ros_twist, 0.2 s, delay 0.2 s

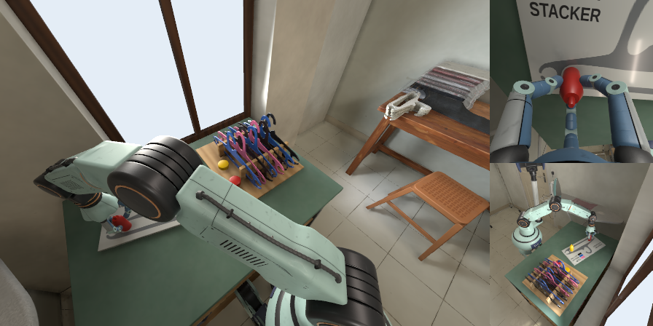R 510 358 67, 1 0 -100, -68 -74 -1, 31, tips 0 -23 146, 20 11 146, -21 11 146. Base. Camera 40 163 668, 52 -40 -75, -61 -80 0

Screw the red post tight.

twist: {linear: {x: 0.000, y: 0.000, z: 0.000}, angular: {x: 0.00, y: 0.00, z: 0.20}}
gripper: {position: 0.033}
thumb: {thumb_x: 0.000, thumb_y: -0.031, thumb_z: 0.008}
index: {index_x: 0.037, index_y: 0.011, index_z: 0.009}
middle: {middle_x: -0.034, middle_y: 0.019, middle_z: 0.010}
cmd_vel: {linear: {x: 0.000, y: 0.000}, angular: {z: 0.00}}
